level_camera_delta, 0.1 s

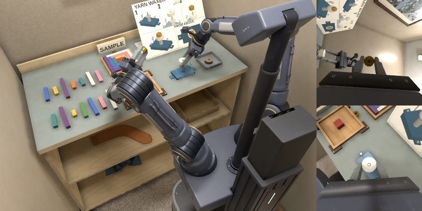R 94 803 1064, -50 87 6, 12 0 99, 41. L -101 662 953, 50 -42 76, -42 -88 -22, 30. Camera 1742, -4 73 68, 100 5 0

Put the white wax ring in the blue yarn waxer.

R500505500500500500494 L500500500500500500490
